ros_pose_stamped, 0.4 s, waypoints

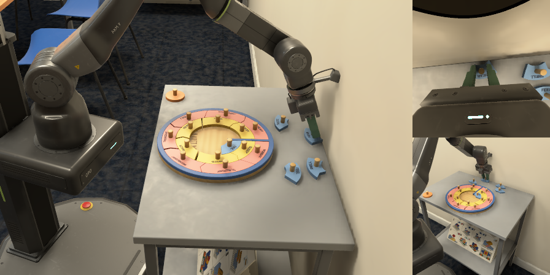R 704 215 25, 37 11 -92, 30 -95 0, 24. Camera 747 -783 681, -27 77 -59, 94 34 2
pose: {position: {x: 0.7038, y: 0.2149, z: 0.0253}, orientation: {x: -0.969, y: -0.148, z: -0.194, w: 0.029}}
gripper: {position: 0.0245}

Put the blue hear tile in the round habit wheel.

pose: {position: {x: 0.7038, y: 0.2150, z: 0.0263}, orientation: {x: -0.969, y: -0.150, z: -0.196, w: 0.029}}
gripper: {position: 0.0085}
